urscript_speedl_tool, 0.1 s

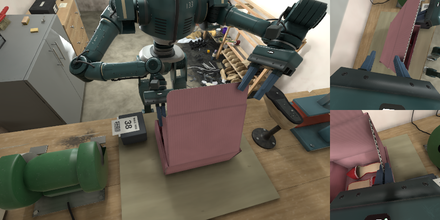R 24 470 285, 17 60 -79, -98 1 -20, 2. L 271 296 300, -37 81 -46, -29 37 88, 52. Base. Camera 663, 6 81 59, 100 -7 0

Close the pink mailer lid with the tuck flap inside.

speedl(in_tool([0.000, 0.000, 0.000, 0.00, 0.00, 0.00]), a=5) # right
rq_move(255) # right
speedl(in_tool([0.055, 0.074, 0.070, -0.30, 0.02, -0.04]), a=5) # left
rq_move(135) # left
set_base([0.000, 0.000, 0.00])
